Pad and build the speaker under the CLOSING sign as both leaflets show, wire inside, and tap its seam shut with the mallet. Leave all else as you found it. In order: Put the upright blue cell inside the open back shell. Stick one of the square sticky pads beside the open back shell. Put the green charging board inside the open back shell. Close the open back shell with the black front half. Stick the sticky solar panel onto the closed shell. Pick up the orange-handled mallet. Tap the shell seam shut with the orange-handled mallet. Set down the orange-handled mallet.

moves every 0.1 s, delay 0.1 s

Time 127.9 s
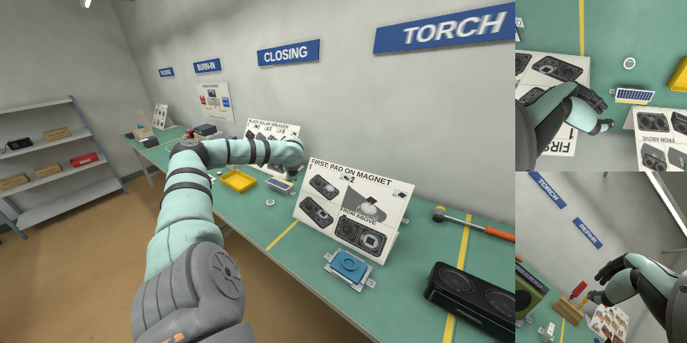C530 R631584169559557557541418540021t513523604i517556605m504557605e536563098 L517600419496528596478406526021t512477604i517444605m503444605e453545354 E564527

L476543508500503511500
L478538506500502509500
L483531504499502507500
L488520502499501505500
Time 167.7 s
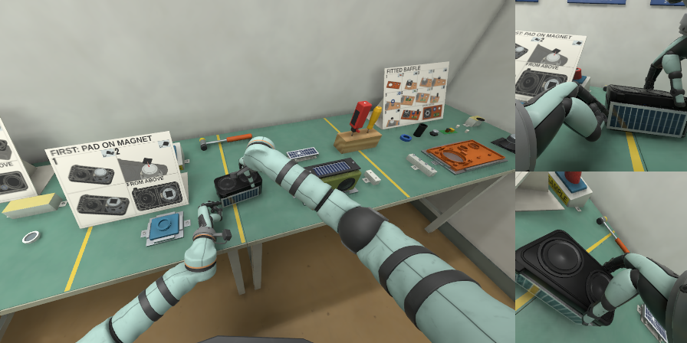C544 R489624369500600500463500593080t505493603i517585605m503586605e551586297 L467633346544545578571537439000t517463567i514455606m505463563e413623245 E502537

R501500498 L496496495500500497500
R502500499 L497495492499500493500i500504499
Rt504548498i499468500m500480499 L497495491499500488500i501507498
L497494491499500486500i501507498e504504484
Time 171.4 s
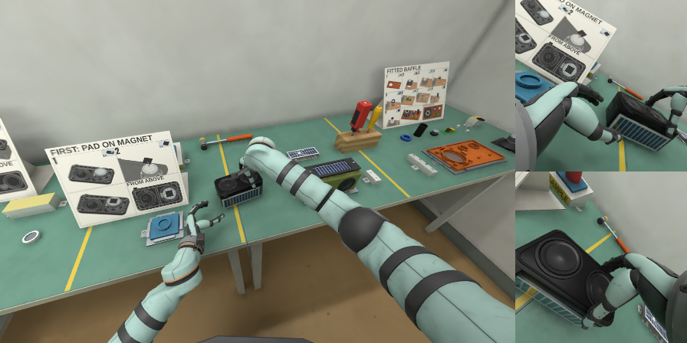C544 R490624369500600500463500593081t503490602i519586605m504587605e552586297 L464627337560526576578500438059t513496605i517425606m503423605e418626227 E502537

Rt500498499i500502499m500504500 Lt500487500i500510500m500512500
Rt505491496i499509495m500509497 Lt500488500i500510500m500512500
Rt507489495i499512493m499509496 Lt500490500i500512500m500512500
Rt504494497i499513491 Lt500490500i500512500m500512500
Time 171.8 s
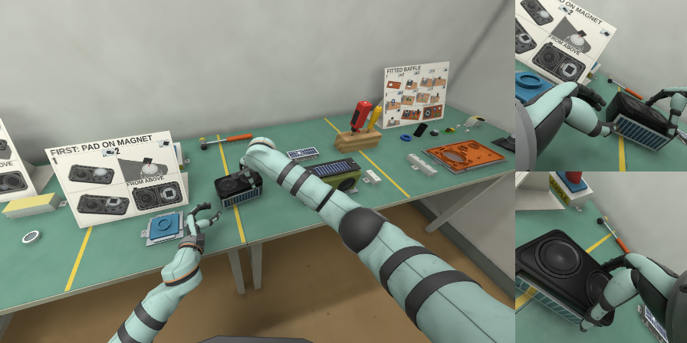C544 R490624369500600500463500593081t506484600i518591604m504594603e552586297 L464627337560526576578500438031t513482605i517438606m503438605e418626227 E502537

Rt504499500i500506496 Lt501493498i500506498m500503499
Ri500500499 Lt500501500i500503500m500501500
Lt500498500i500502500m500502500
Ri500498501 Lt501486495i500511497m500507498
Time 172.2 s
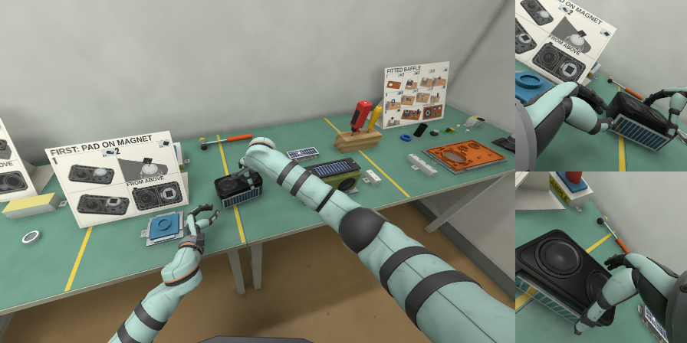C544 R490624369500600500463500593081t511481599i518598599m504598601e552586297 L464627337560526576578500438018t513476604i517446605m503445605e418626227 E502537

Lt500501500i500501500m500501500
Rt501500500 Lt500496499i500503499m500501499
Lt501486495i499509496m500505498
Lt500502502i500497501m500500501
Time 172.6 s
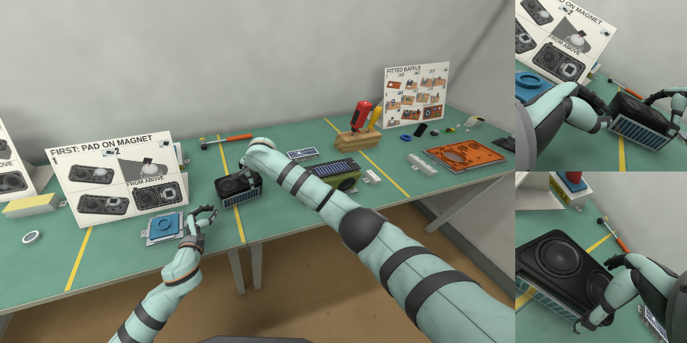C544 R490624369500600500463500593081t512481599i518597599m504598601e552586297 L464627337560526576578500438007t513470603i517452604m503448604e418626227 E502537

Lt500507502
hold
Lt500504501
R499499498
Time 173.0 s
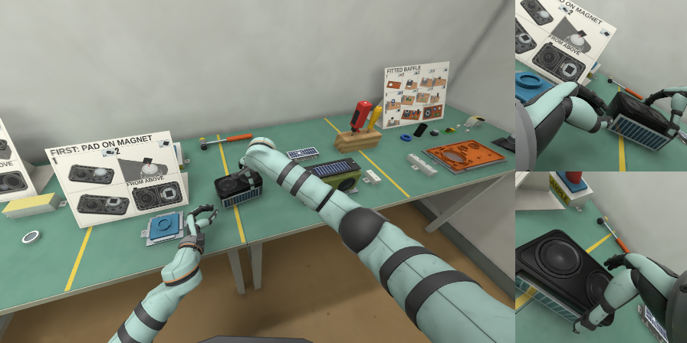C544 R490624369500600500463500593081t512481599i518597599m504598601e552586297 L464627337560526576578500438012t513472604i517449605m503448605e418626227 E502537

R498499497
R496498496
R494498495499500502500
R491498494498499505500
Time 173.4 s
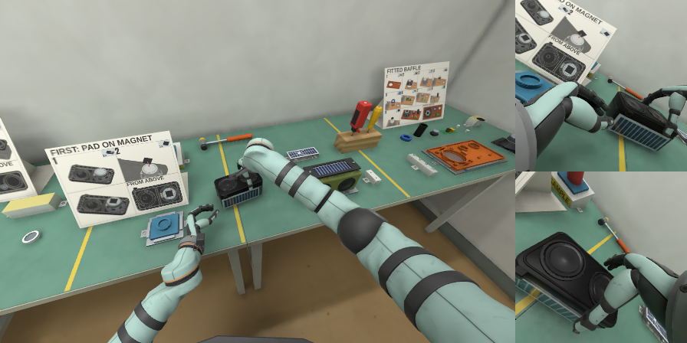C544 R488624368499600500463500593081t512481599i518597599m504598601e552586296 L464627337560526576578500438012t513473605i517448605m503448605e418626227 E502537

R489498493497497509500
R486499491496497511500
R484499490495497511500
R482499489495497511500 L501499500
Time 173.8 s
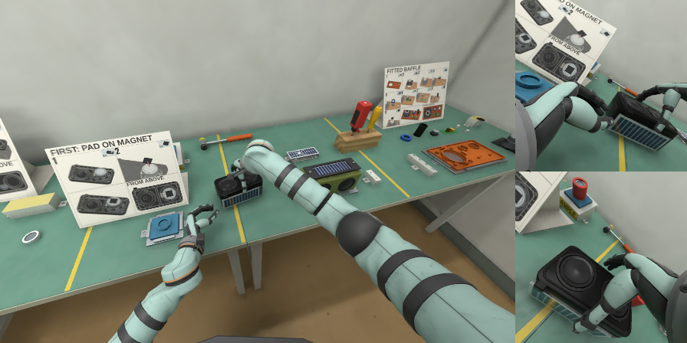C544 R482624365486599494460500591081t512481599i518597599m503598601e551588295 L464627337560526576578500438012t513473605i517448605m503448605e418626227 E502537

R481499488495497511500t500501500m500498501 Le505501499
R484499490496497509500t500505503i500495503m500494503
R488498492497498508500 L500499500
R493498495498499505500t500505502i500495503m500495503
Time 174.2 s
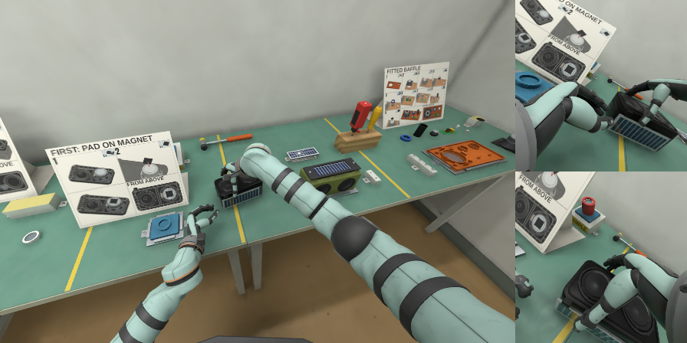C544 R473624361472595486455500590081t512484601i518595601m504594603e549590294 L464627337560526576578500438012t513473605i517448605m503448605e419626227 E502537

Rt500508503i500495503m500495502 L501499501
Ri500495502m500495501 L501499501
Ri500495502m500495501 L501498501
Rt500499499i500496501m500495500 L500499502
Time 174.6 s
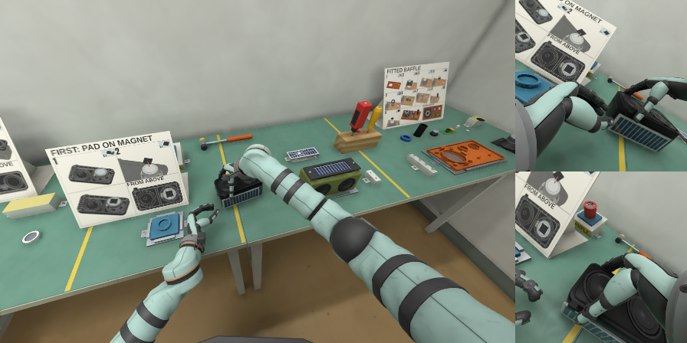C544 R472624360470594485455500589081t512490603i517589604m504588605e548590294 L464628338560526576578500438012t513473605i517448605m503448605e419626227 E502537

Rt500501500i500501500m500499500 L500500503501500499500
R500499499t501521504i500489503m500493501 L500500503
R500499499500501500500t502542502i499477503m500487501 L500500503501499500500
R500499500500503500500t502553497i499468502m500482500 L501500504501499500500
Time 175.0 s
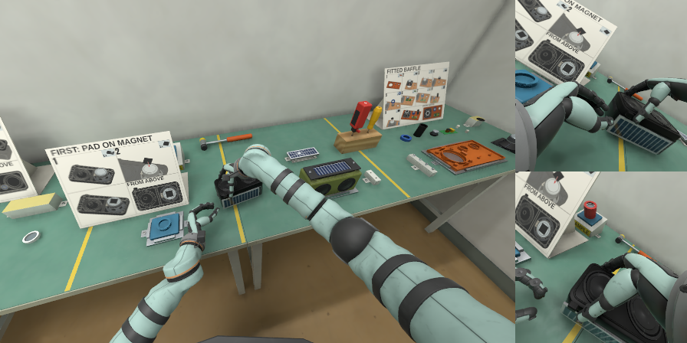C544 R472624360470594485455500589081t513492604i518587605m504586605e548590294 L464628339560524576579500438012t513473605i517448605m503448605e419627228 E502537

R500499500500505500500 L501500505501500499500e508503503
R500499501500507500500t503554495i499465502m500478499 L499501506501500499500e510503502
R499500502500507500500 L499501506e510502502
R499500501501506500500 L500500506501499500500e508501504
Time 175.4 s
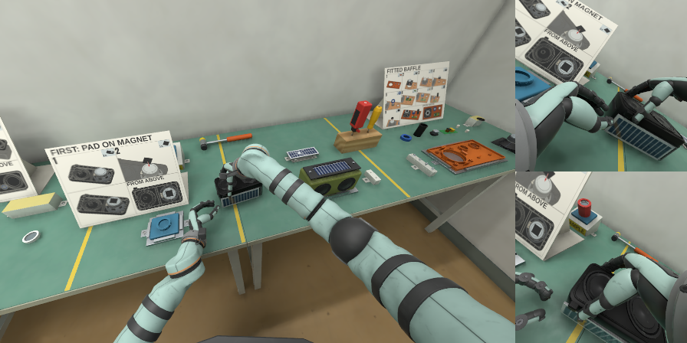C544 R472624361469594487462501593080t512493604i518586605m503586606e547590294 L464629342560523577579500438012t513473605i517448605m503448605e422627229 E502537

R500500500501506500500 L500501506501499499500
R500500500 L500500505
R500500500501503500500 L500500504
L500500503501500500500
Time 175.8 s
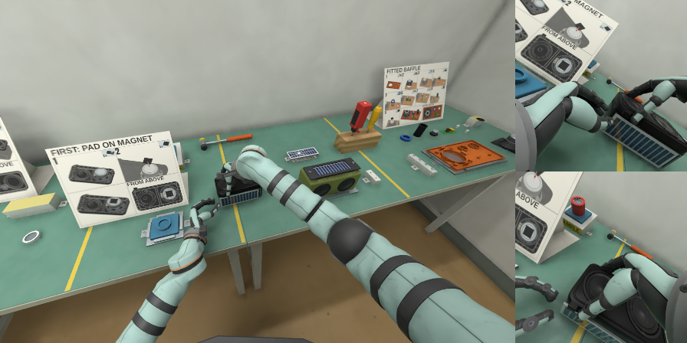C544 R471624362468594489468500595080t512493604i518586605m503585606e546591293 L464629345560521577579500439012t513473605i517448605m503448605e425628231 E502537

hold
hold
hold
hold
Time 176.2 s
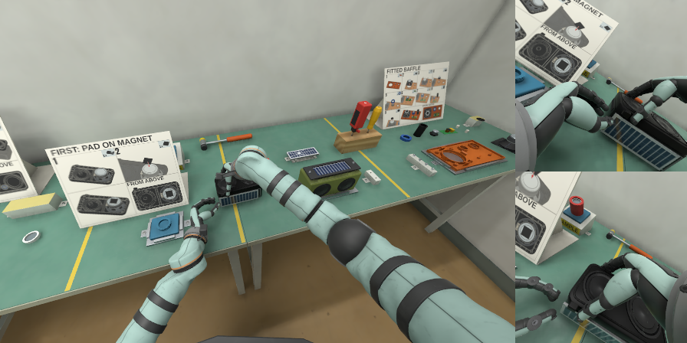C544 R471624362468594489469500595080t512493604i518586605m503585606e546591293 L464630346560521578579500439012t513473605i517448605m503448605e425628231 E502537

hold
hold
hold
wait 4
L501499501
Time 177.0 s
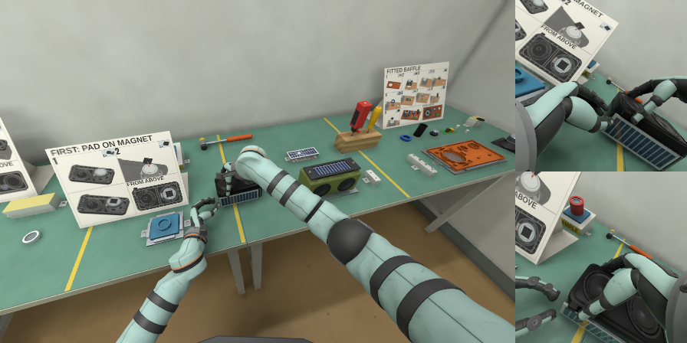C544 R471624362468594489469500595080t512493604i518586605m503585606e546591293 L464630346560521578579500439012t513473605i517448605m503448605e425628231 E502537

L502499501
L503498502
L504498502
L504499502
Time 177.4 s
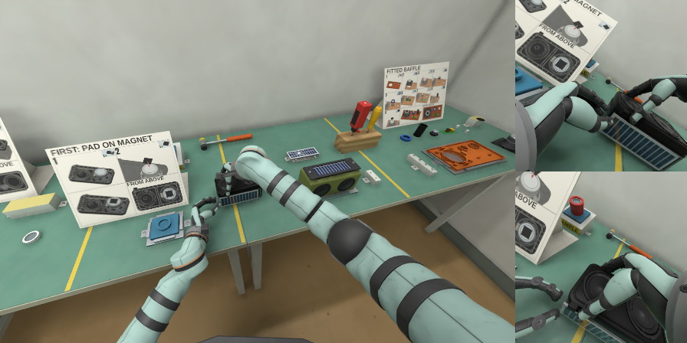C544 R471624362468594489469500595080t512493604i518586605m503585606e546591293 L465630347560521578579500439012t513473605i517448605m503448605e426628232 E502537

L504498502t500496500i500503500m500503500
L503498501t500494500i500506500m500506500
L502499501
L502499500t500495500i500501500m500506500
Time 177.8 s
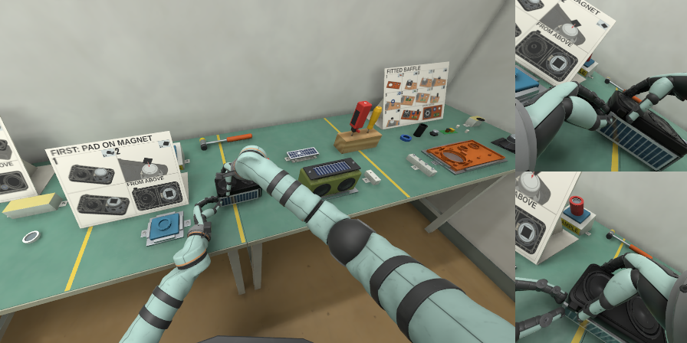C544 R471624362468594489469500595080t512493604i518586605m503585606e546591293 L466630348560521578579500439006t513469605i518450606m503452606e427628233 E502537

Lt500495500i500500499m500505500
Lt500495498i500506498m500501499
Lt500494497i500509497m500500498
L502499500500500500500i500509498
hold
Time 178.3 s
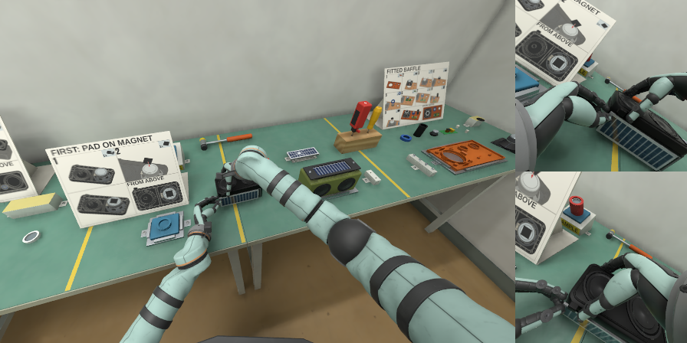C544 R471624362468594489470500595080t512493604i517586605m503585606e546591293 L466630348559521578579500439000t513465604i518451606m503456604e428628233 E502537

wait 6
L503498499
L504498498
L504499497
L504499497
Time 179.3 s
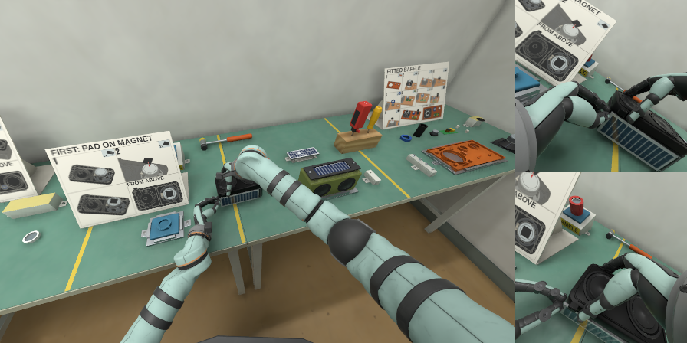C544 R472624362468594489470500595081t512493604i517586605m503585606e547591293 L466630347559521578580500440000t513462603i518452606m503456604e428628233 E502537

L503498498t500502501i499503499m500500501
L502498498
Lt501499500
Lt501494498i500506498m500502499
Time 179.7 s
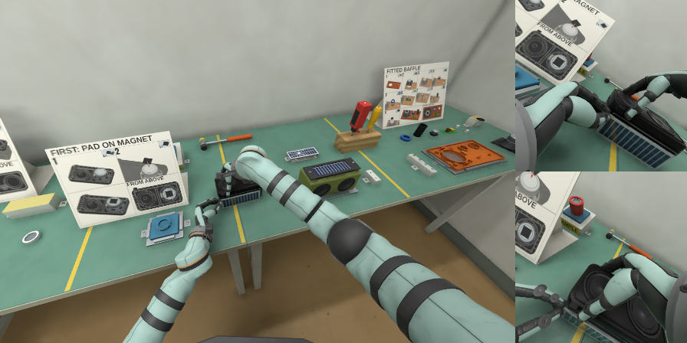C544 R471624362468594489470500595080t512493604i518586605m503585606e546591293 L467630346559521578579500439000t512464603i518455605m503455605e428628232 E502537

Lt501492497m500503498
Lt501492497i500507497
Lt502492497i499507497m500503499
Lt502491496
Rt505555495i499466501 Lt502490496i499508497
Lt502489495i499509496m501503498
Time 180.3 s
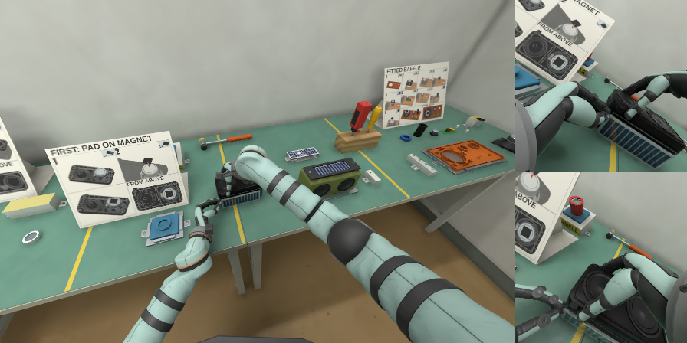C544 R471624362468594489470500595080t512493604i518586605m503585606e546591293 L467630346559521578579500439000t512462603i518456605m503457604e428628232 E502537

Lt502489495
L500499499t503488495i498510495m501504498
Lt503487494i498511495m500504498
Lt503486494
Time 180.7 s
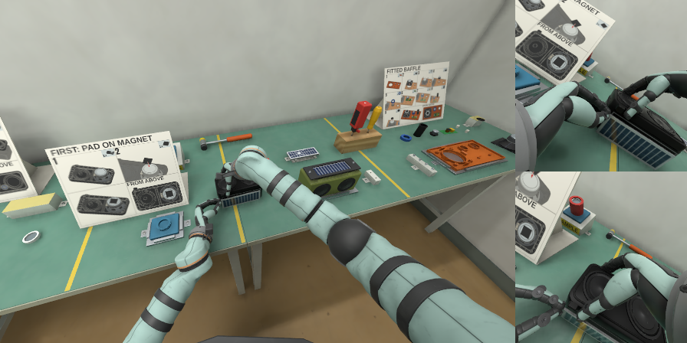C544 R471624362468594489470500595080t513493604i517586605m503585606e546591293 L467630346559521578579500439000t512461602i517457605m504457604e428628232 E502537

L500498499m500505498
Lt503494497i502507497m500502499
Lt502503500i503501500m500499501
Li503501500
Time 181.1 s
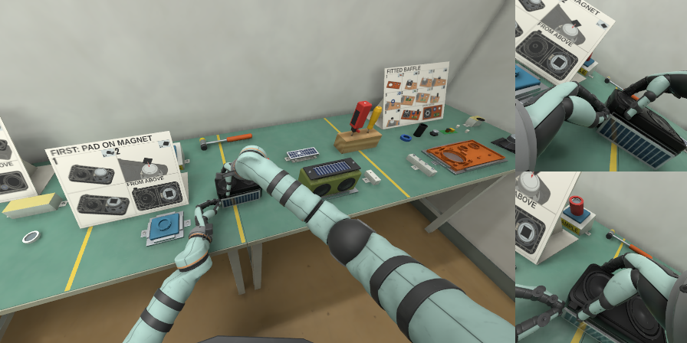C544 R471624362468594489470500595080t513493604i517586605m503585606e546591293 L467630346559521578579500439000t511462602i516456605m503457604e428628232 E502537

Lt501502500
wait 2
Lt502490496i499507497m500503498
Lt504478489i498515492m501508496
Lt504477488i498516492m501508496
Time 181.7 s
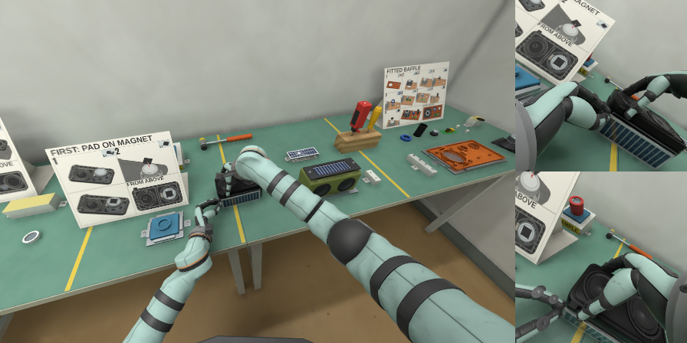C544 R471624362468594489470500595080t513493604i517586605m503585606e546591293 L467630346559521578579500439000t512463602i518457605m503457605e428628232 E502537

Lt503487494i499510496m500504498
Lt501496498i500504498m499501499
R500500499 Lt500505501i500498501m499499501
R500500501t502555495 L499499499t500505501
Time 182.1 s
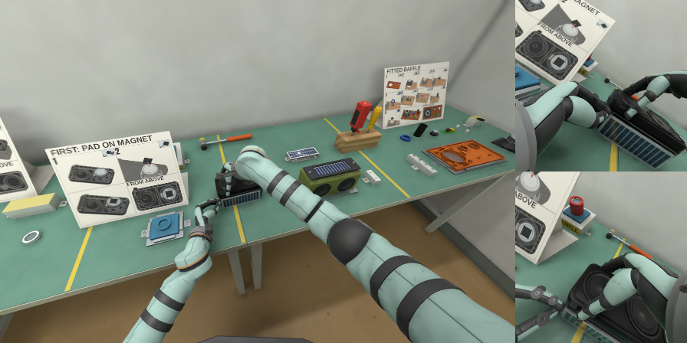C544 R471624362468594489470500595080t513493604i517586605m503585606e546591293 L467630346559521578579500439000t512460601i519458605m503458604e428628232 E502537

R499500503 L498499498i500499501
R498500505 L497499498
R498500507 L496499499m500500499
R498500509 L496499499t500502501i500499500m500498500
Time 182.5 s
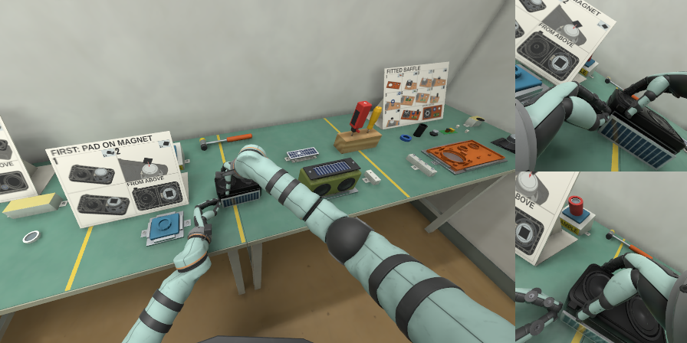C544 R471624363468594489470500595080t514492604i517585605m503585606e545589294 L466630346560521578579500439000t512464602i519455606m503457605e428628232 E502537

R498500509 L496498498t500508501i500493500m500493500
R497500509 L496499498t501513502i499489500m500489501
R497500509 L496499498t501512501i499489500m500489500
R498500508 L497499499499502501500
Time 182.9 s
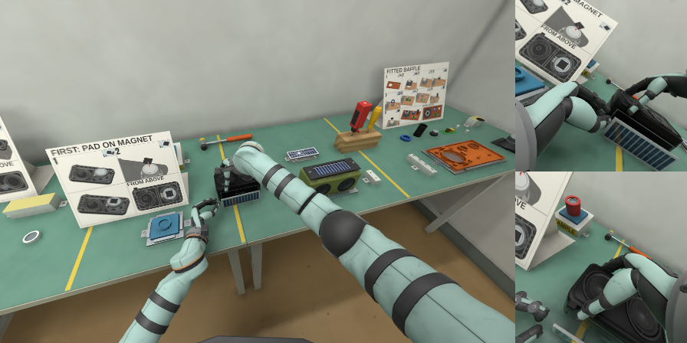C544 R469624368468594489470500595080t514492604i517585605m503585606e541585295 L464630346560521578579500439008t512471603i519450606m503451605e426628231 E502537

R499500506t500555495i499467502m501479499 L499499501498505502500
R499500504 L499499502497508503500t500500501i500500499
R500500503 L499499501496510504500
R500500501e499494502 L500498502496511505500e463485520
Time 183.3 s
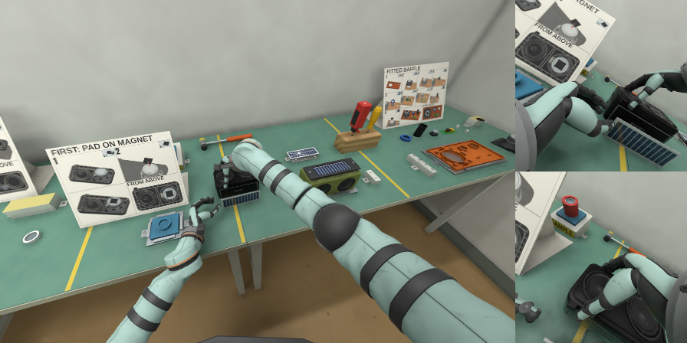C544 R468624371467594490470500595080t514492604i517586605m503585606e538582296 L463630346564524573575500434022t513478604i518444606m503443605e419626234 E502537

Re501496502 L501498502496511505500
Rt499555495 L500499502495512505500
L500499503495512505500
L500499503496510505500
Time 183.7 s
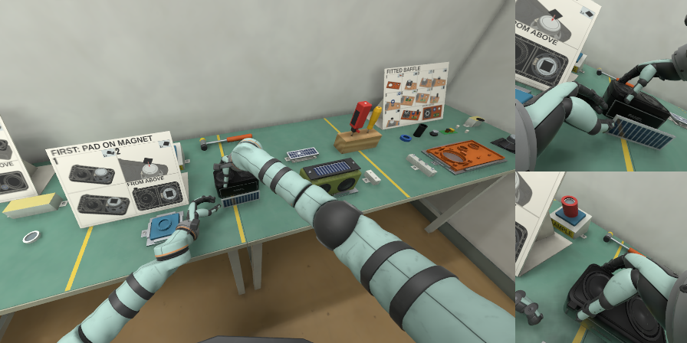C544 R468624371467594490470500595080t514492604i517586605m503585606e538580297 L464631346573534559563501422021t512477605i518444605m503443605e404619242 E502537

L501499502497509504500
L501498501498507503500
L500498500498504502500
L500498500499502501500
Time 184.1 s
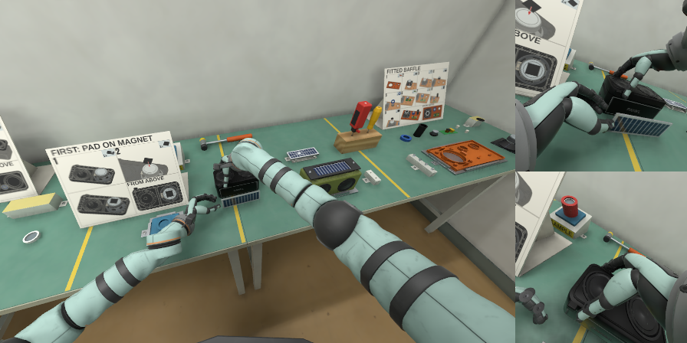C544 R468624371468594490470500595080t513492604i517586605m503585606e538580297 L464631347578541547552500414021t512477605i518444605m503443605e396612249 E502537

Rt498555495i500467502
hold
L501499499
hold
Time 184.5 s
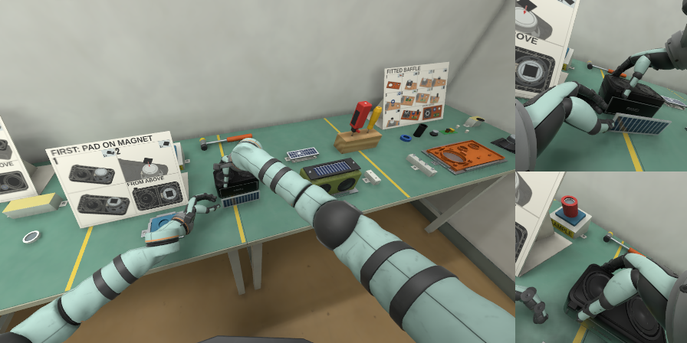C544 R468624371467594490470500595081t513492604i517586605m503585606e538580297 L464631347579542546550500414021t512477605i518444605m503443605e394610250 E502537

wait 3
L503499500
L505499501
L508499502
L510499502500501500500
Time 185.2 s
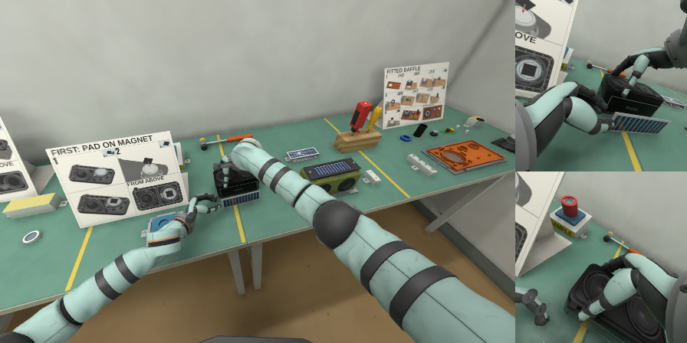C544 R468624371468594490470500595081t512493604i518586605m503585606e538580297 L465631347579542546550500414021t512477605i518444605m503443605e395611251 E502537

L509500502
L508500502t500496500i500501501m500503500
L508500502t500494500i500503501m500505500
L508500502t500494500i500505500
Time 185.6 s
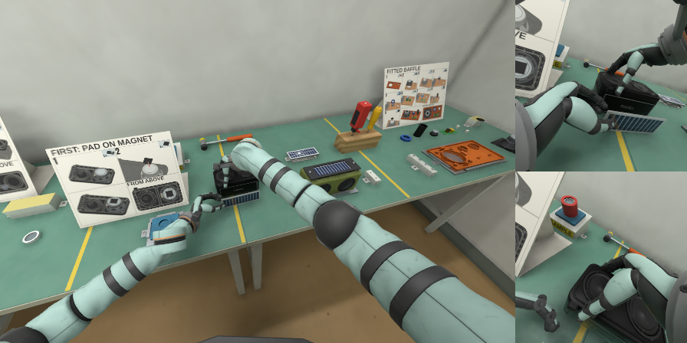C544 R468624371468594490470500595081t512493604i518586605m503585606e538580297 L468632349579542545549500413020t512476605i518444605m503444605e398612252 E502537

Lt500494500i500507500m500505500
Lt500495500i500507500m500505500
L501498499t500495500i500506500m500505500
Lt500494500i500507500m500505500
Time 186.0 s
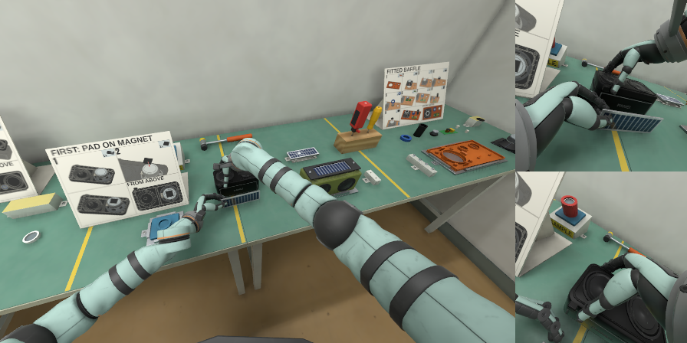C544 R468624371468594490470500595081t512493604i518586605m503585606e538580297 L470632349579542545549500413006t513469605i518451606m503450605e399613253 E502537

Lm500505500
Lt500498499
Lt501491497i499506498m501502499
Lt502485494i499509496m501503497
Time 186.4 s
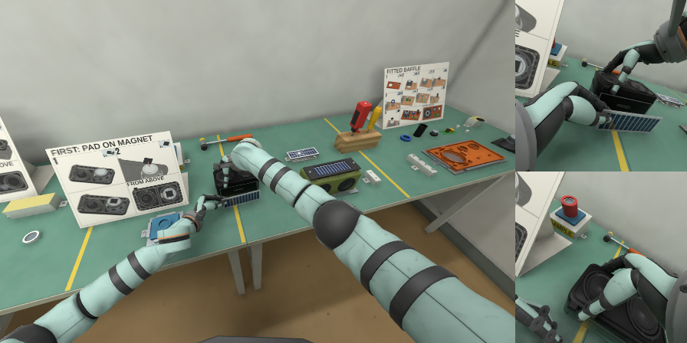C544 R468624371468594490470500595081t512493604i518586605m503585606e538580297 L470632349579542545549500413000t513468606i518455606m503454606e399613253 E502537

Lt502480492i499511495m501504497
Lm500505497
Li498512495m500506497
hold
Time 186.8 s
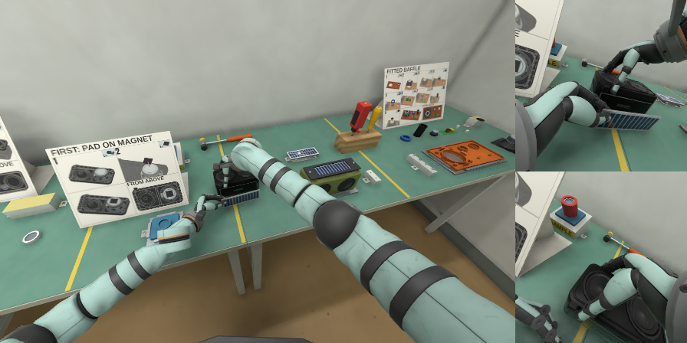C544 R468624371468594490470500595081t512493604i518586605m503585606e538580297 L470632349579542545549500413000t513466605i519456606m504454605e399613253 E502537

hold
R501498499500500500500
hold
hold
